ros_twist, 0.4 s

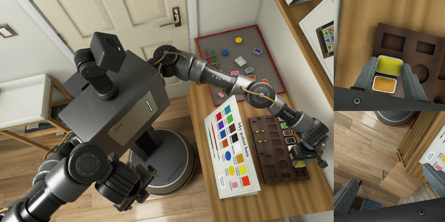R 354 -154 491, 0 0 -100, 0 100 0, 110. L 721 382 58, 21 -20 -96, -69 -72 0, 41. Base. Camera 533 -78 1178, -39 21 -90, 73 67 -16

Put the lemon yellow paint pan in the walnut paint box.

right_twist: {linear: {x: 0.000, y: 0.000, z: 0.000}, angular: {x: 0.00, y: 0.00, z: 0.00}}
right_gripper: {position: 0.110}
left_twist: {linear: {x: 0.001, y: 0.000, z: -0.037}, angular: {x: 0.00, y: 0.00, z: 0.00}}
left_gripper: {position: 0.035}
cmd_vel: {linear: {x: 0.000, y: 0.000}, angular: {z: 0.000}}
